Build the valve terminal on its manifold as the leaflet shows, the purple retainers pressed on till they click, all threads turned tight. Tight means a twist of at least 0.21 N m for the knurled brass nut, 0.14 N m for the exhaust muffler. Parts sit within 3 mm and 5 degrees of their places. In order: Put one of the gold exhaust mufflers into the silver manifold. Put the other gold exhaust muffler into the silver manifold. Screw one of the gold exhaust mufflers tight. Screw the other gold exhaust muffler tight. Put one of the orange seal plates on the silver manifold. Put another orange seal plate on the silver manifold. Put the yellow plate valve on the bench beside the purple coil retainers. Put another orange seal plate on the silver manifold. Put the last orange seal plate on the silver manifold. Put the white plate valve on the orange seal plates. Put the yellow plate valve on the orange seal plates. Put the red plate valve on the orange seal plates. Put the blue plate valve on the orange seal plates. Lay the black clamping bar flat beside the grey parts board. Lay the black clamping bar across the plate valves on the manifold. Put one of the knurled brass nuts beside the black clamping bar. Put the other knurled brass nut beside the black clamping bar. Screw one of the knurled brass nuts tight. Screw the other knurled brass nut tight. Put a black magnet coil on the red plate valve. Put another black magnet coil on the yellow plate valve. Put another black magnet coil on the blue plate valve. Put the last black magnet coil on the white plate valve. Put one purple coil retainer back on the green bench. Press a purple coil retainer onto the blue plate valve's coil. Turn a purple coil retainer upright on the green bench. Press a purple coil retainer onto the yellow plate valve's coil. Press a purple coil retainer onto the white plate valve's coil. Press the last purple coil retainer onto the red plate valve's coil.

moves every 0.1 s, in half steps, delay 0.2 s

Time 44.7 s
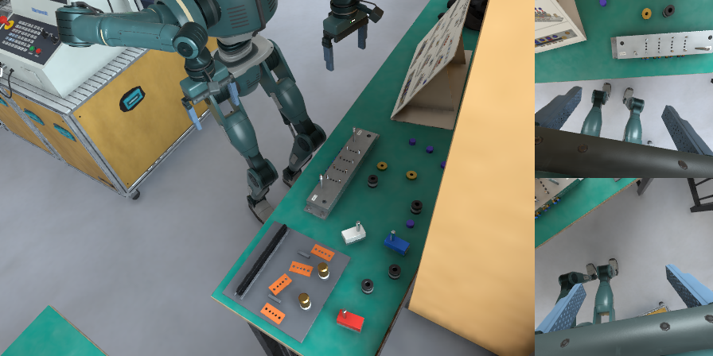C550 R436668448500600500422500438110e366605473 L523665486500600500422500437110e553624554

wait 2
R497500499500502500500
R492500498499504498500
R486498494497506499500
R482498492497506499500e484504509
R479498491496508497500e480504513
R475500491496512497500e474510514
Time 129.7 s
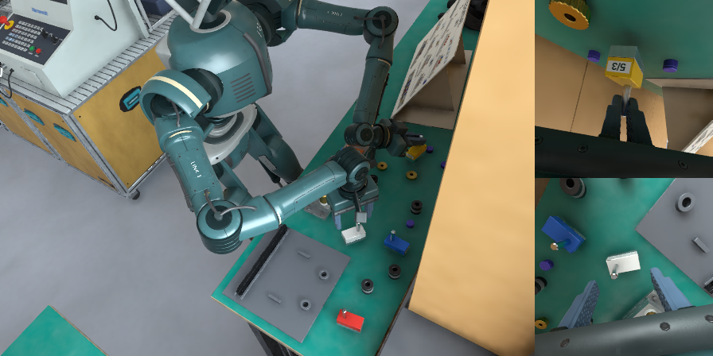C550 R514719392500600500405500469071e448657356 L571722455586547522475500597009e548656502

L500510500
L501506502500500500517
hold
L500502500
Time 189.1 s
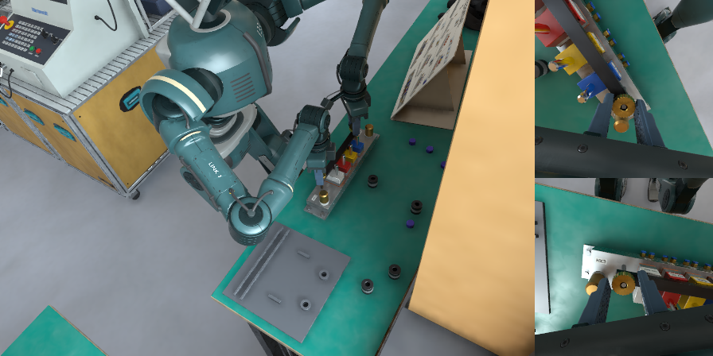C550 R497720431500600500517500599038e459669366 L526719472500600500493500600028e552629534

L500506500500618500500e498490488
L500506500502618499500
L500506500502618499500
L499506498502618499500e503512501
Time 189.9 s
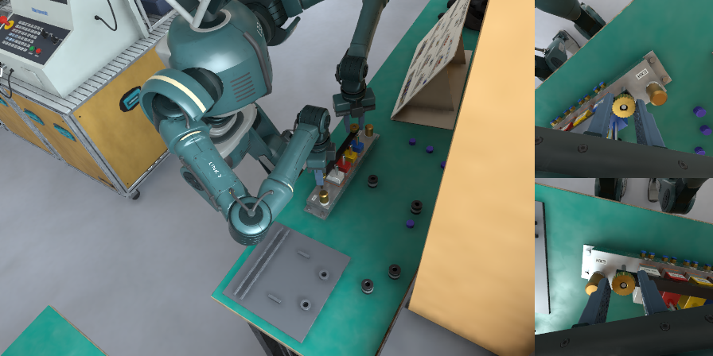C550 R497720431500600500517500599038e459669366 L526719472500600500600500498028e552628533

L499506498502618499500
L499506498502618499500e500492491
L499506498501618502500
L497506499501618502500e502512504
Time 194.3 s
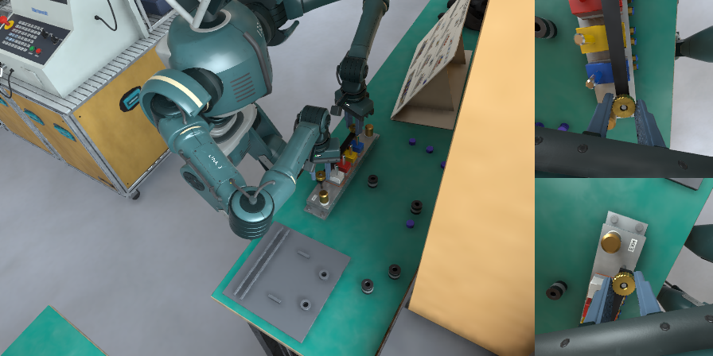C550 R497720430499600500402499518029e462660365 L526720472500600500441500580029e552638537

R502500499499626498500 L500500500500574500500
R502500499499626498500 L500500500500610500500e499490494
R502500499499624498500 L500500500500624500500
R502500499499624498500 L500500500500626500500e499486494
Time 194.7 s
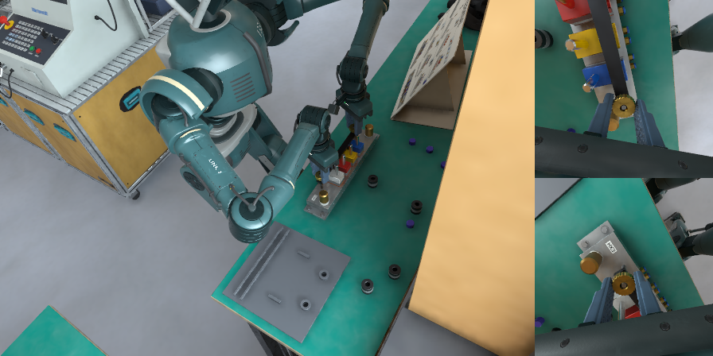C550 R497720431499600500452500588029e460665365 L526720472500600500460500592029e552637537

R502500499499626498500 L500500500500624500500
R502500499499626498500 L500500500500624500500
R502500499499624498500e495522507 L500500500502626499500e499488494
R502500499499624498500 L500500500502626499500
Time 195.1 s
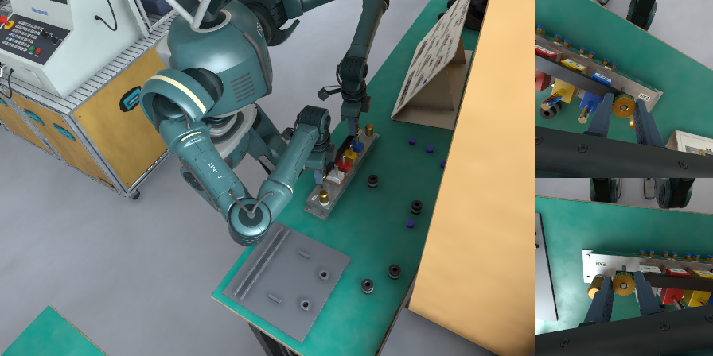C550 R497720431499600500538500592029e458671366 L526720472500600500546500589029e552635536

R502500499499626498500 L500500500502626499500
R502500499500600500510 L500500500502624499500e499488489
R502500499500550500500 L499500498502624499500
L499500498502626499500
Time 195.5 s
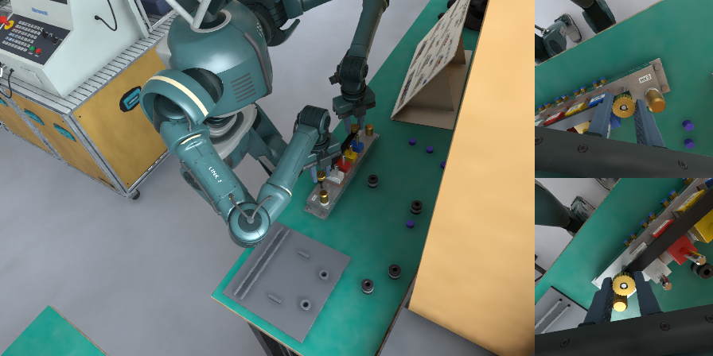C550 R497720431500600500596500528029e457677368 L526720472500600500598500520029e552633536

L499500498500626500500e499488494
R498500501500500500500 L499500498500598500500
L499500498500552500500
R500500500
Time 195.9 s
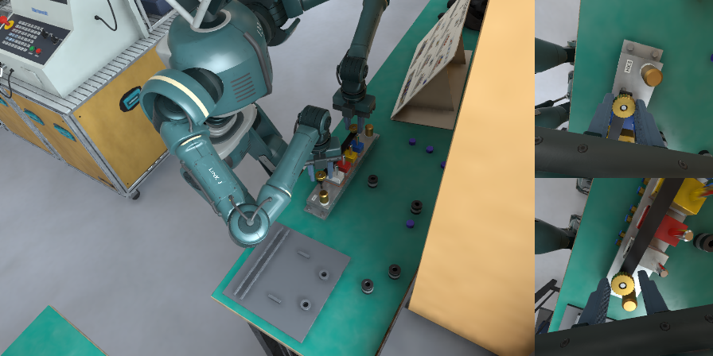C550 R498720431500600500600500506039e456678369 L526720472500600500577500436029e552631534

hold
hold
R500500500500450500500 L499500498501548502500
R500500500500400500500 L499500498501598502500e499492494
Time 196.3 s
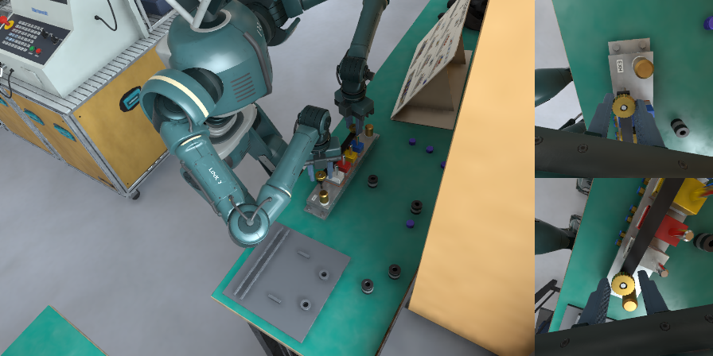C550 R498720431500600500600500506039e456678369 L526720472500600500560500420029e552630534

R499500498500378500500 L499500498500622500500
R499500498500376500500 L499500498500624500500
R500500500500374500500 L497500499503626501500e500490491
R500500500500374500500 L497500499502626499500
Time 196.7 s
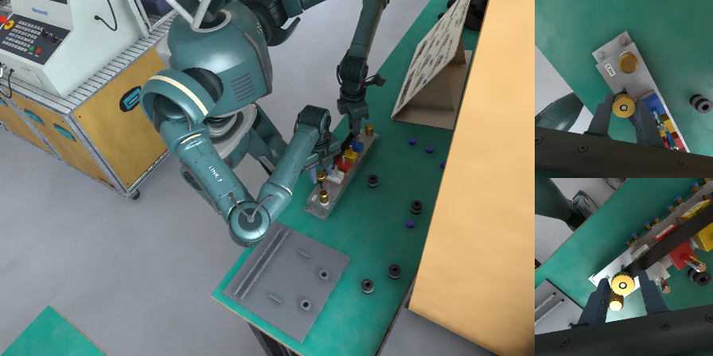C550 R498720430500600500582500558039e458674367 L526720472500600500510500401029e552629534

R500500500500376500500 L498500501502626499500
R500500500500376500500 L498500501503624501500e499488494
R500498500500374500500 L498500501503624501500
R498500501500374500500 L500500500502616499510
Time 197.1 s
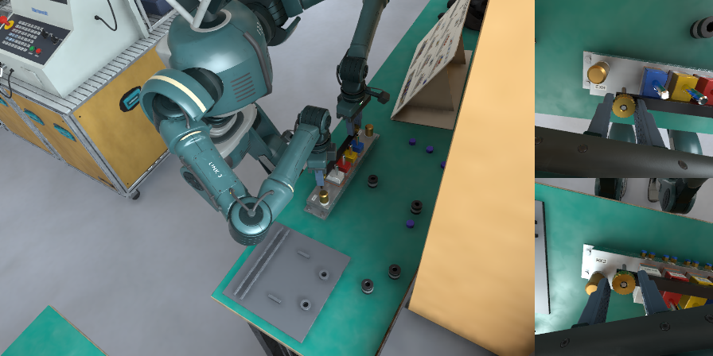C550 R498720430500600500506500600039e459669366 L526720472500600499429500430029e552628533

R500500500500376500500 L500500500500576500509
R500500500500376500500e507472496 L500500500500532500500
R500500500500376500500
R500500500500374500500 L500500500502490499500
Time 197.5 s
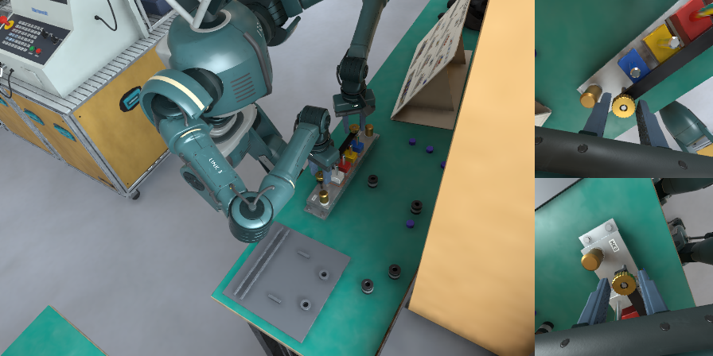C550 R497720430500600500426500567039e461663365 L526720472500600500400500498038e551626532

R500500500500374500500 L500500500500448500500e499496498
R500500500500376500500 L500500500500404500500
R500498500498376501500 L500498500500382500500
R501498502498374501500 L500500500500376500500
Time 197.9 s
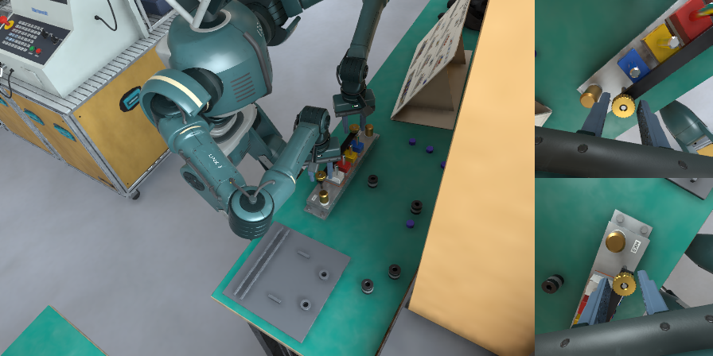C550 R498720430500600500401500484039e462658364 L526720472500600500401500487038e551626532

R501500502501374502500 L500500500499374498500e502506504
R500500500501376502500 L500500500500374500500
R499500498500376500500 L500500500498376501500
R500500500499376498500e507474501 L500500500498376501500e501508506
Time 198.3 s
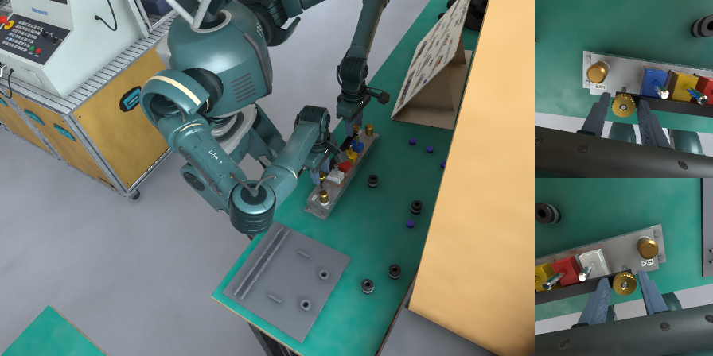C550 R498720431500600500450500413039e463654364 L526720472500600500446500416038e552628532

R500500500500374500500 L500500500499376498500
R500500500498382501483 L500500500499376498500
R500500500498424501500 L500502500500374500500e501510506
L500500500498374501500
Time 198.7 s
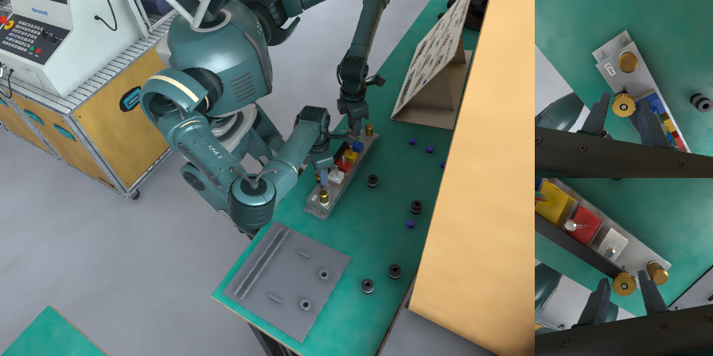C550 R498720431500600500536500407039e464649364 L526720472500600500531500405038e552629533

R500500500500496500500 L500500500500374500500
R500500500500508500500 L500500500500376500500e501508502
R500500500500550500500 L500500500500376500500
R500500500500596500490 L500500500499376498500
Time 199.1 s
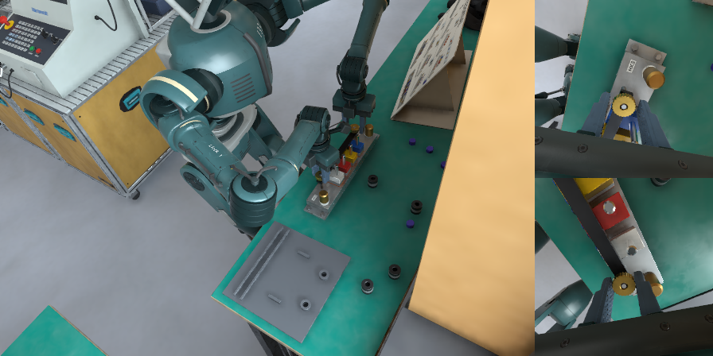C550 R497720431500600500565500424029e465648365 L526720472500600500594500465038e552632535

R500500500500620500500 L500500500499374498500e501512506
R500500500502624499500 L500500500500374500500
R500500500502624499500 L500500500498376501500e499506503
R500500500500624500500 L500500500500376500500
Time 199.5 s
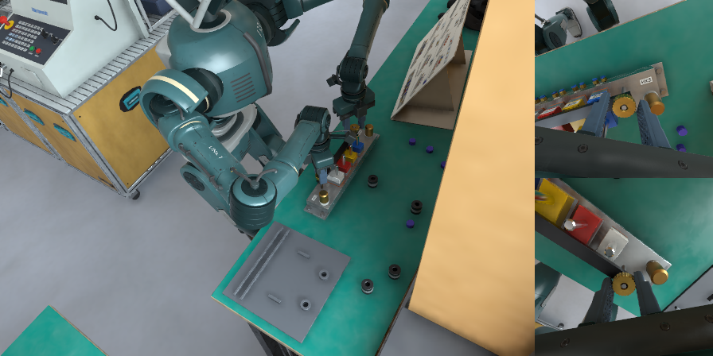C550 R497720430500600500515500401029e464651365 L526720472500600500586500551038e552634536

R500500500500626500500 L500500500500376500500
R500500500502626499500 L500500500500374500500
R500500500499626498500 L501500502499374498500e500506504
R501500502499624498500 L498500501499384498483
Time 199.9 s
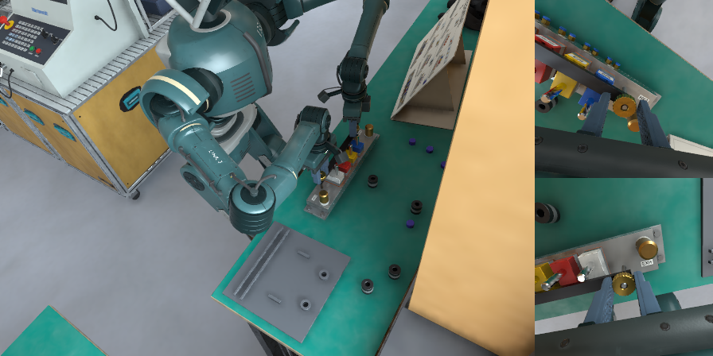C550 R497720430499600500432500426029e463655364 L526720472500600500515500599038e552636537

R501500502502624499500 L499500498500426500500
R501500502502626499500 L500500500500470500500
R501500502501626497500e494518501 L501500502500494500500
R503500501499626498500 L501500502500508500500
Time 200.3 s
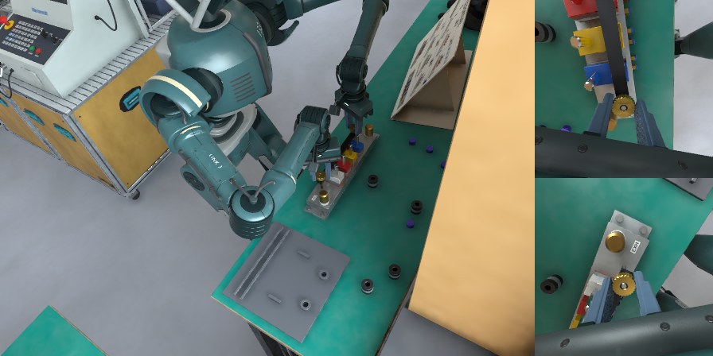C550 R497720430499600500400499506029e462660365 L526720472500600500443500582029e552638537

R503500501499624498500 L501500502500550500500
R503500501499624498500 L501500502500596500500e499490498
R503500501499626498500 L500500500500620500490
R502500499499626498500 L500500500502626499500e501486493
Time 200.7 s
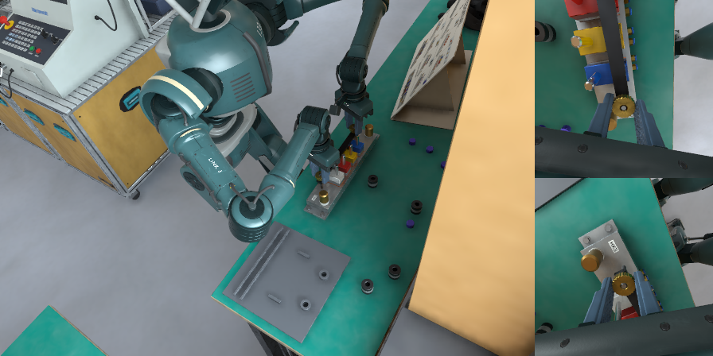C550 R497720430499600500442500582029e461664365 L526720472500600500452500587029e552638538

R502500499499624498500 L502500499502626499500
R502500499499624498500 L502502499502624499500e501486493
R502500499499626498500 L502500499502624499500
R502500499499626498500 L502502499502626499500
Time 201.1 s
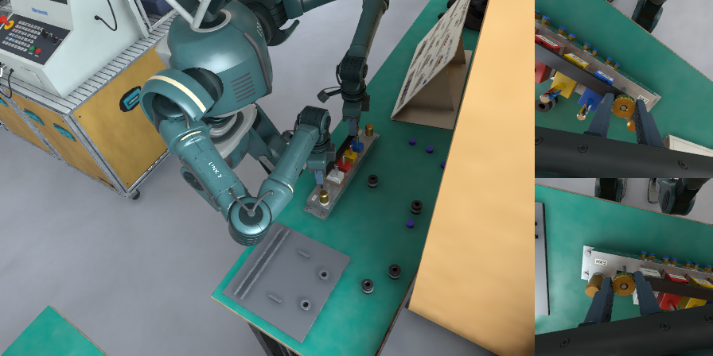C550 R497720431499600500527500596029e459670366 L526720472500600500536500593028e552635537

R502500499500626500500 L502500499502626499500e499486489
R502500499500616500510 L501500497502626499500
R502500499500576500500 L501500497502626499500
R500500500500530500500 L499500498502624499500e501488493
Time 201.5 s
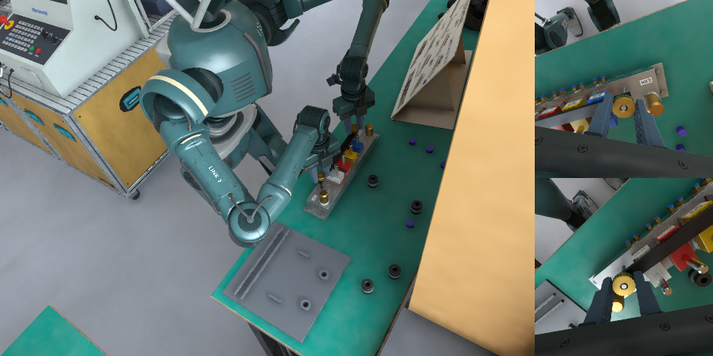C550 R497720431500600500592500539029e457676368 L526720472500600499595500531028e552633536

L499500498500624500500
R499500498500492500500 L499500498500626500500e499486494
R500500500500450500500 L499500498500626500500
R500500500500404500500e507470487 L499500498500626500500
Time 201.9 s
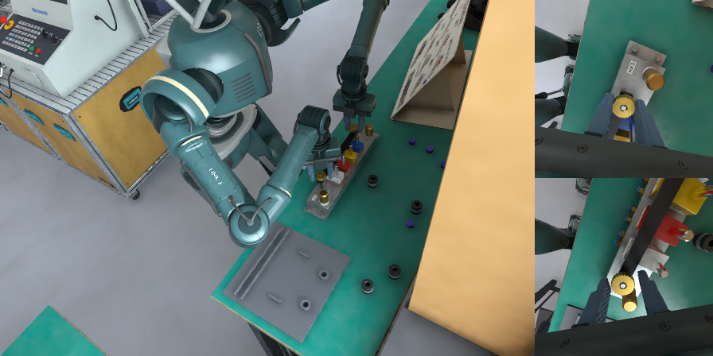C550 R498720431500600500600500506039e456679369 L526720472500600500584500446028e552631535

R500500500500380500500 L497500499500624500500
R500500500500376500500 L497500499500624500500e499488494
R500500500500376500500 L497500499502626499500
R500500500500374500500 L497500499502626499500
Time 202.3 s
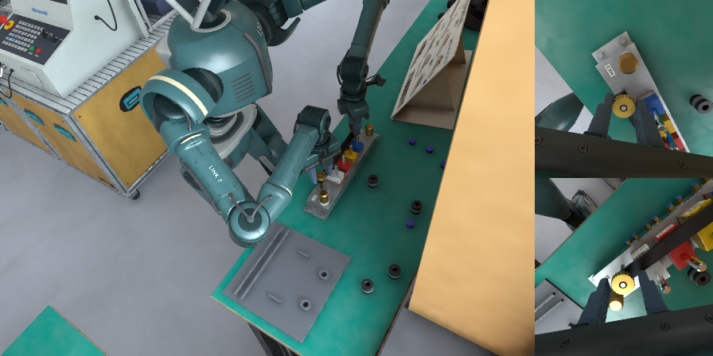C550 R498720430500600500582500558039e457674367 L526720472500600500510500401028e552629534

R498500501500374500500 L497500499503626501500e499490489
R500500500500376500500 L498500501503624501500
R500500500500376500500 L498500501503624501500
R500500500500374500500 L498500501502618499510e498490492
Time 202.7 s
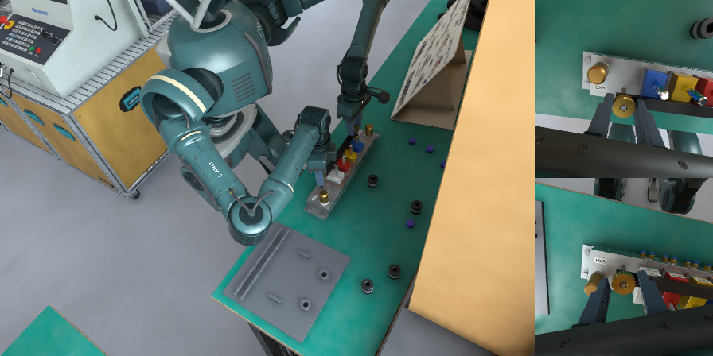C550 R498720431500600500506500600039e459668366 L526720472500600499429500430028e551627533

R500500500500374500500 L498500501502576499500
R500498500500376500500 L500500500502530499500
R500500500500376500500e508470498
R500500500500374500500 L500500500500492500500
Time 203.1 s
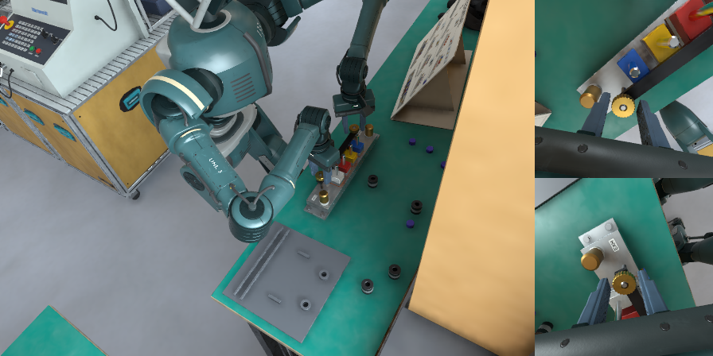C550 R498720430500600500426500567039e461663365 L526720472500600500400500498038e551625531

R500500500500374500500 L500500500500450500500
R500500500500376500500 L500500500498404501500e503530519
R500500500500376500500 L501500502498380501500
R500498500500376500500 L501502502500376500500
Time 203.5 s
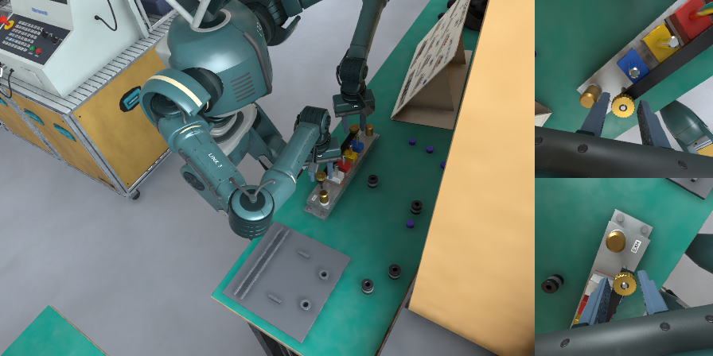C550 R498720430500600500401500484039e462658364 L526720472500600500401500487038e551626531

R498500501498374501500 L500500500500376500500
R500500500498374501500 L499500498500376500500
R500500500500376500500 L500500500499374498500e501508502
R502498499500376500500 L501500502499374498500
